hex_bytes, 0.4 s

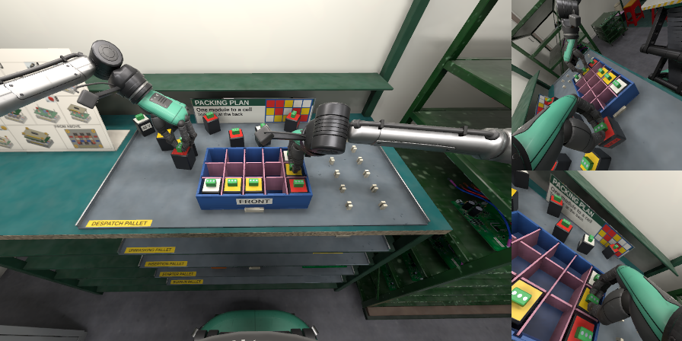R 104 373 351, 1 100 2, 2 -2 100, 12, tips 16 32 124, 23 60 126, 6 59 125, -10 43 56, -22 42 51. L -201 341 394, -1 100 0, -99 -1 12, 9, tips 15 -35 124, 24 -59 125, 7 -59 125, -10 -42 56, -22 -42 51. Base. Head -1 43. Camera 462, 0 75 66, 100 0 0

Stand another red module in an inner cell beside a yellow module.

7ED82260D7FF7E47E4BEE7FF7868037FC8838038028838028037FB81B8047F18168396E952E81A8024BCFFF80C7FA8038008008008008008008067ED7EB800800800800800800800800
